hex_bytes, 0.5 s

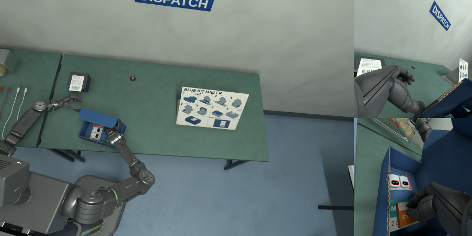R -260 1381 398, 0 100 0, -57 0 82, 2, tips 12 32 105, 18 46 106, 3 47 105, -10 47 102, -23 49 91. L -445 1281 554, 88 41 -23, -26 0 -97, 50, tips 12 -9 105, 18 -72 105, 3 -72 105, -10 -73 102, -23 -74 92. Base. Camera 2227, 11 93 36, 99 -12 0

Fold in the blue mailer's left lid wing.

8038037FF800800800F2B8087F080280080080080D7FD7FE8008008008008008008E3924A1A8008008004FD80D8227FE800800800800800800800800800800800800800800800
